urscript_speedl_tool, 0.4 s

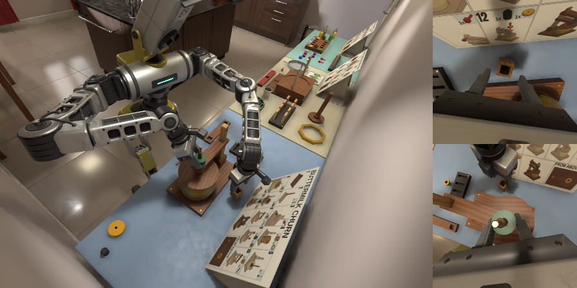R 8 594 446, 50 86 -3, -7 0 -100, 41. L 178 723 430, 0 100 1, -80 1 -61, 60. Base. Camera 1581, 9 74 66, 99 -12 0

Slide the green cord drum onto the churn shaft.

speedl(in_tool([0.000, 0.000, 0.000, 0.00, 0.00, 0.00]), a=5) # right
rq_move(182) # right
speedl(in_tool([0.004, 0.000, 0.058, 0.00, 0.00, 0.00]), a=5) # left
rq_move(116) # left
set_base([0.000, 0.000, 0.000])
